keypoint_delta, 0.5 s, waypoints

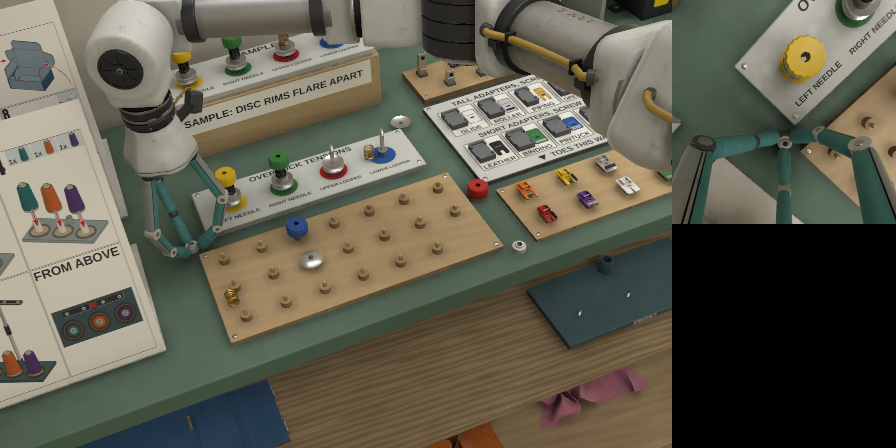R -256 728 722, 0 100 0, 59 0 -81, 13, tips 0 -12 199, 12 7 199, -11 6 199. Base. Camera 732, -6 70 71, 100 9 0

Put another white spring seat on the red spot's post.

R584430558508499489493499510t500503499i496498499m504498499 B500500500
